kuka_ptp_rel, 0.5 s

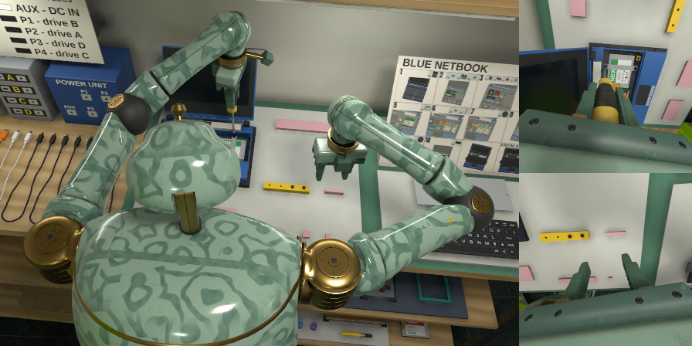R joints 105 65 -71 129 146 -129 102, 419 -269 971, 6 2 -100, 17 -98 -1, 52. L joints 109 -5 -65 50 134 -144 11, 603 -10 1013, 0 -1 -100, -99 16 0, 29. Torso joints 210. Base. Camera -246 -124 1842, 60 3 -80, 8 -100 3

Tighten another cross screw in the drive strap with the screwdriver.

R: PTP_REL {A1 0.30, A2 0.02, A3 0.01, A4 -0.03, A5 0.32, A6 -0.16, A7 0.11}
L: PTP_REL {A1 0.37, A2 -1.36, A3 0.70, A4 -2.62, A5 -1.00, A6 -0.50, A7 -58.06}
L: GRIP(0.3)
SET_torso({t1 -1.3})
